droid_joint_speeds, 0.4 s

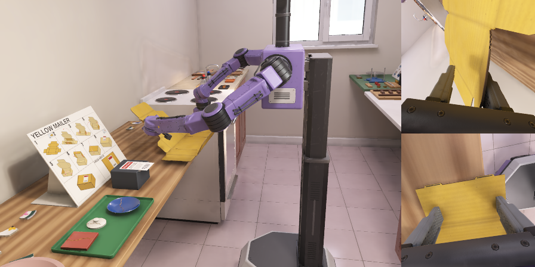R joints 91 50 60 100 -75 -72 -19, 479 -242 855, 0 0 -100, -100 0 0, 93. L joints 53 35 114 66 -25 -45 -41, 658 81 970, 38 -89 -24, 67 45 -59, 46. Torso joints 824. Base. Camera 29 1652 1439, 23 -93 -30, -97 -22 -5

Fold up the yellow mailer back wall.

[0.00, 0.00, 0.00, 0.00, 0.00, 0.00, 0.00, 0.00, 0.08, 0.27, -0.08, 0.43, -0.18, -0.19, -0.15, 0.36, 0.000, 0.000, 0.000, 0.000]
